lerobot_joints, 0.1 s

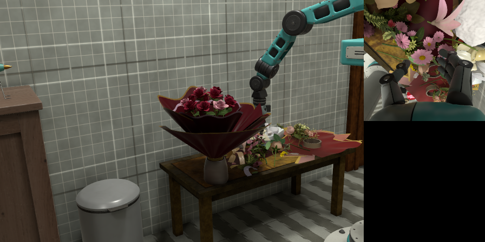R joints -23 100 53 2 24 42, 539 204 124, 6 -2 -100, 94 -34 6, 54, tips 0 -35 122, 19 34 123, 0 33 124, -19 33 123. Camera -714 1235 604, 86 -43 -25, -46 -89 -6
{"j1.pos": -22.7, "j2.pos": 99.8, "j3.pos": 53.2, "j4.pos": 2.4, "j5.pos": 24.2, "j6.pos": 41.5, "grip.pos": 51, "thumb_x.pos": 0.0, "thumb_y.pos": -35.3, "thumb_z.pos": 121.8, "index_x.pos": 19.3, "index_y.pos": 33.6, "index_z.pos": 123.1, "middle_x.pos": 0.0, "middle_y.pos": 33.3, "middle_z.pos": 123.7, "ring_x.pos": -19.3, "ring_y.pos": 33.4, "ring_z.pos": 122.9}

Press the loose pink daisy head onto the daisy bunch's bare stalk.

{"j1.pos": -24.8, "j2.pos": 97.9, "j3.pos": 57.9, "j4.pos": 7.8, "j5.pos": 16.9, "j6.pos": 41.9, "grip.pos": 51, "thumb_x.pos": 0.0, "thumb_y.pos": -34.9, "thumb_z.pos": 121.8, "index_x.pos": 19.3, "index_y.pos": 33.9, "index_z.pos": 123.1, "middle_x.pos": 0.0, "middle_y.pos": 33.7, "middle_z.pos": 123.7, "ring_x.pos": -19.3, "ring_y.pos": 33.7, "ring_z.pos": 122.9}
